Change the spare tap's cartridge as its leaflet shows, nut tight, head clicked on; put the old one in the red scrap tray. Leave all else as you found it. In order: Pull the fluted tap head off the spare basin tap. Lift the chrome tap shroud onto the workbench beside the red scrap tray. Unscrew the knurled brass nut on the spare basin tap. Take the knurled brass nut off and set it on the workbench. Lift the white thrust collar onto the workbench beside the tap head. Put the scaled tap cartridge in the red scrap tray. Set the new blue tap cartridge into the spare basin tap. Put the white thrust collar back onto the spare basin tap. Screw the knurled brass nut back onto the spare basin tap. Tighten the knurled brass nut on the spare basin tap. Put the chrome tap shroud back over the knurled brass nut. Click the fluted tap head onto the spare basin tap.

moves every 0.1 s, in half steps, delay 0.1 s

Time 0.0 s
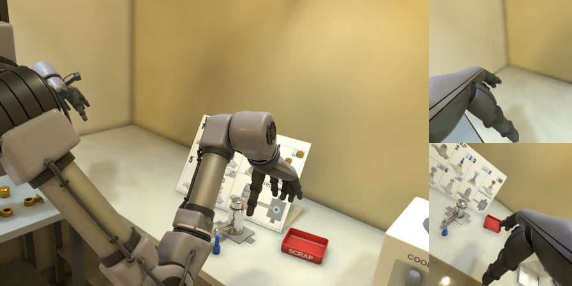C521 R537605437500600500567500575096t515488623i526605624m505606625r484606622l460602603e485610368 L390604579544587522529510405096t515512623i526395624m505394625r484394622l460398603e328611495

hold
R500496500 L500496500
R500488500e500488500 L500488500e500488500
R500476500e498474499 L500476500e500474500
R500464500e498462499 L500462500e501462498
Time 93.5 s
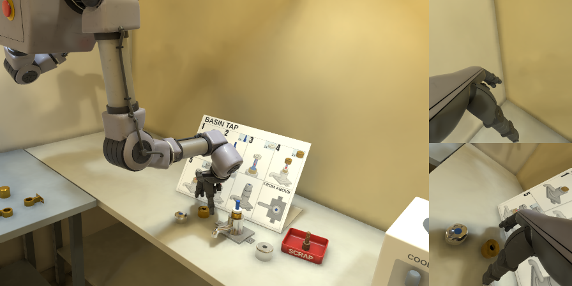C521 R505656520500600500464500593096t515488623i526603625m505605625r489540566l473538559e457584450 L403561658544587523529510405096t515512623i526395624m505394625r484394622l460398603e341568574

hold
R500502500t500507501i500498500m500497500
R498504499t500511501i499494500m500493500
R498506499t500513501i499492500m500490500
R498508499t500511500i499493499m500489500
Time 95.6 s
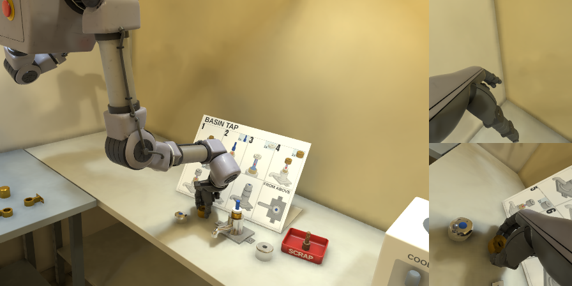C521 R504663520500600500464500593036t515521625i523572626m505571626r489540566l473538560e458584452 L403561658544587523529510405096t515512623i526395624m505394625r484394622l460398603e341568574

Rt500501500i500499500m500498500
Rt501515496i499493498m500493497r500500499l500500499
Rt503530490i499486496m500486494r500500497l500500497
Rt504540484i498480493m500481491
Rt504538485i498480494r500500497l500500497
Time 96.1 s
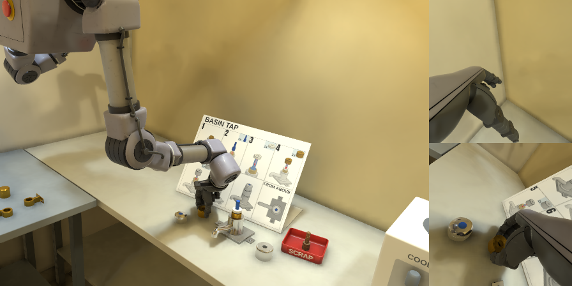C521 R504663520500600500464500593032t515523624i523570625m505569625r489540565l473538558e458584452 L403561658544587523529510405096t515512623i526395624m505394625r484394622l460398603e341568574

Rt504538485i498479494m500480492r500500497l500500498
Rl500500498
Rr500500497l500500498
R500498500
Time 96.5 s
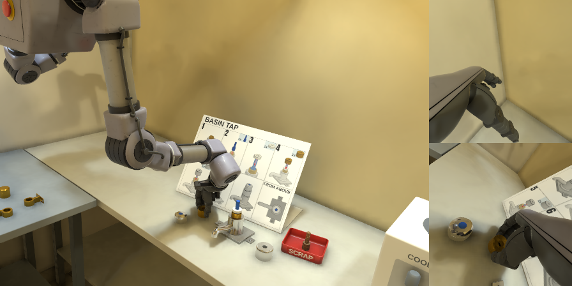C521 R504663520500600500464500593031t514523624i523570625m505569625r489540561l473538555e458584452 L403561658544587523529510405096t515512623i526395624m505394625r484394622l460398603e341568574

R500488500r500501497l500501498
R500474500
R502462496500498500500
R508454493500494500500r500501498l500501499
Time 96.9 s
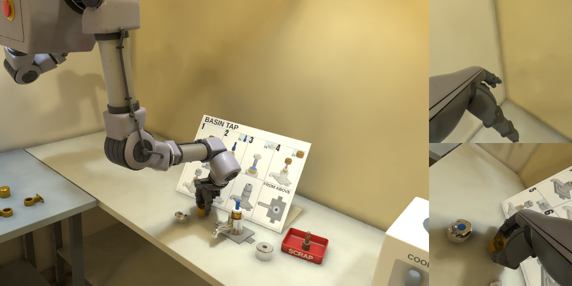C521 R504660520500600500464500593031t514523624i523570625m505569625r488541558l473538553e457584452 L403561658544587523529510405096t515512623i526395624m505394625r484394622l460398603e341568574

R519440483500484500500
R533424473500474500500
R544414463499468502500r500501499l500501499
R548414461499464502500
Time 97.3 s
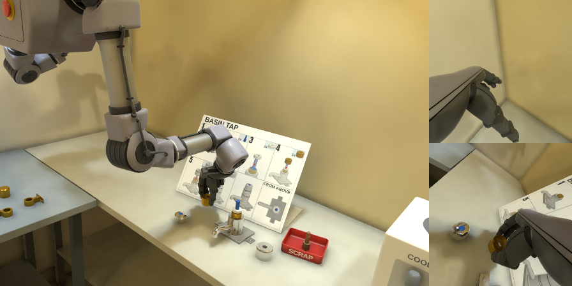C521 R507648517501600500455500589031t514523624i523570625m505569625r488542556l472539552e461583446 L403561658544587522529510405096t515512623i526395624m505394625r484394622l460398603e341568574

R545432462499468502500
R541456464499472502500
R534474470501474503500
R530486474500474500500
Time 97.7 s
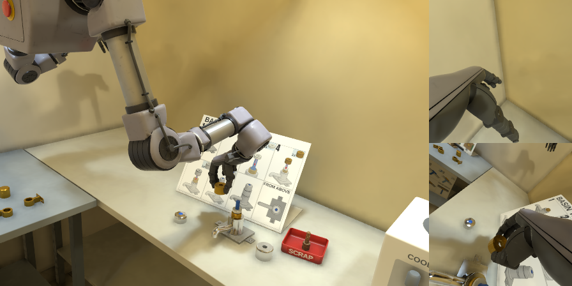C521 R517634509500600500435500576031t514523624i523570625m505569625r488543555l472540551e475578440 L403561658544587522529510405096t515512623i526395624m505394625r484394622l460398603e341568574

R533494472500470500500
R537498469500466500500
R536500471500470500500
R527502475499476502500
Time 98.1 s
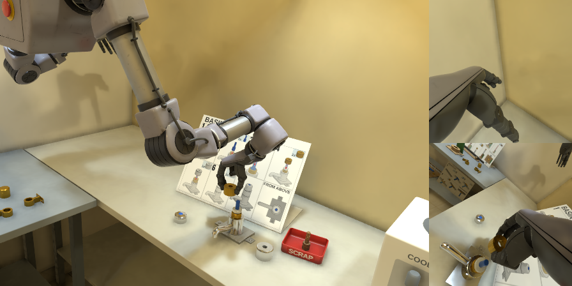C521 R525632502500600500419500558031t514523624i523570625m505569625r488543555l472540551e485574442 L403561658544587523529510405096t515512623i526395624m505394625r484394622l460398603e341568574

R518504482499484502500
R514504489500490500500
R508504493498494499500
R504500497498496499500t506538485
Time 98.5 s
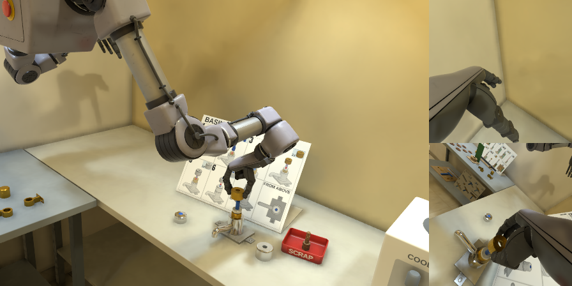C521 R528633498500600501413499549031t514523624i523570625m505569625r488543555l472540551e488573444 L403561658544587523529510405096t515512623i526395624m505394625r484394622l460398603e341568574

R501500498
hold
hold
hold
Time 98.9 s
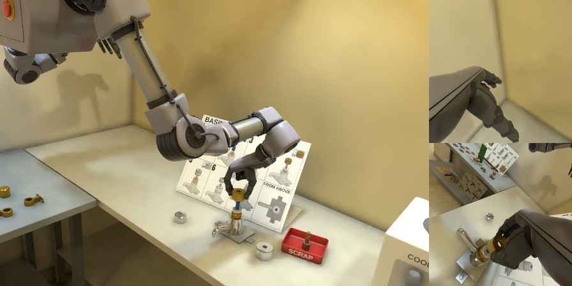C521 R529633498500600500412500548031t515523624i523570625m505569625r488543555l472540551e488573444 L403561658544587523529510405096t515512623i526395624m505394625r484394622l460398603e341568574

hold
R502512501
R503524499
R502530501
R500528500
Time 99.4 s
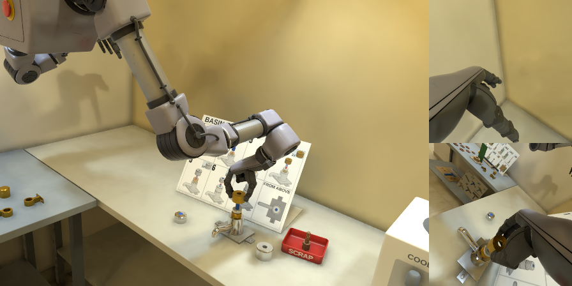C521 R529636498500600500412500548031t515523624i523570625m505569625r488543555l472540551e488573445 L403561658544587523529510405096t515512623i526395624m505394625r484394622l460398603e341568574

R500522500
R500514500
R500508500
R500506500
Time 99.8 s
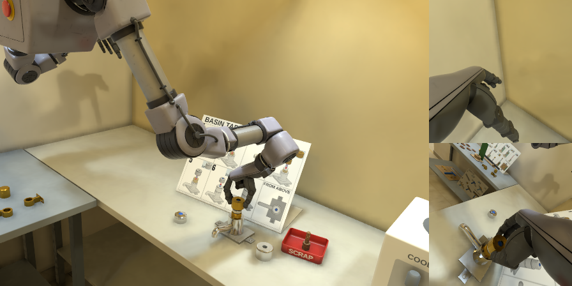C521 R529641498500600500412500548031t515523624i523570625m505569625r488543555l472540551e487574448 L403561658544587523529510405096t515512623i526395624m505394625r484394622l460398603e341568574

hold
hold
hold
hold
R500508500
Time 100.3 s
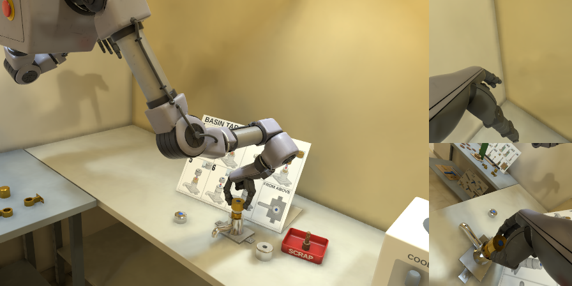C521 R529641498500600500412500548031t515523624i523570625m505569625r488543555l472540551e487574448 L403561658544587523529510405096t515512623i526395624m505394625r484394622l460398603e341568574

R500514500
R500518500
R500516500
R500514500
